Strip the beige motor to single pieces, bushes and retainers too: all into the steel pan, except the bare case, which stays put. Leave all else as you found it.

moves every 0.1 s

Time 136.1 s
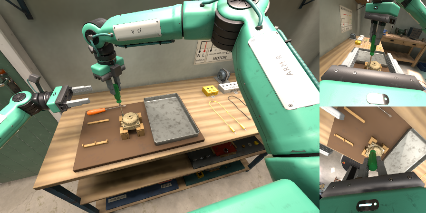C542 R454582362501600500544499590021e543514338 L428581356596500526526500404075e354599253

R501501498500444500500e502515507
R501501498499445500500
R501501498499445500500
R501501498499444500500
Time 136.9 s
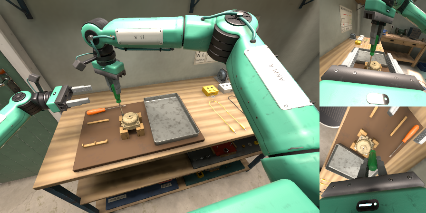C542 R454582362501600501407501538021e544524343 L428581356596500526526500404075e354598253

R502500498499444500500e501512505
R502500498499445500500
R501500499499445500500
R501501499499444500500
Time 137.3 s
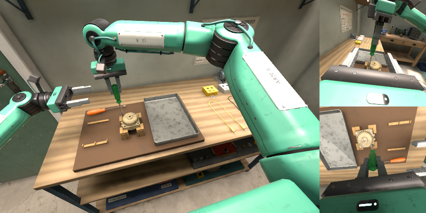C542 R454582362501600501409501458021e545529344 L428581356596500526526500404075e353599253

R501501499499444500500e499511503
R502499499499452501500
R501493498499492501500
R501488498499534501500
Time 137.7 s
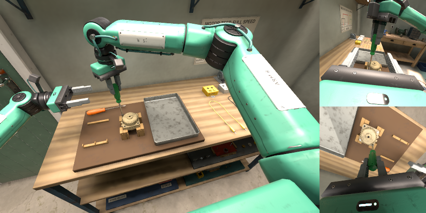C542 R454581361500600500430500429021e546531345 L428581356596500526526500404075e353599253

R501489498500554501500e498485495
R501495499500558500500
R501498499500559500500
R500499500500559501500
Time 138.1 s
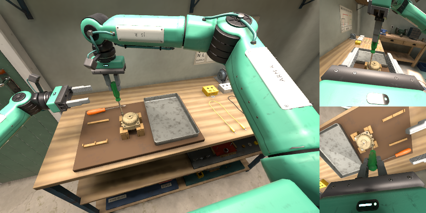C542 R454579361501600501400501507021e545525343 L428581356596500526526500404075e354599253

R501499500500559501500
R501499499499559500500
R501498499500559500500e495488495
R501499500500559501500
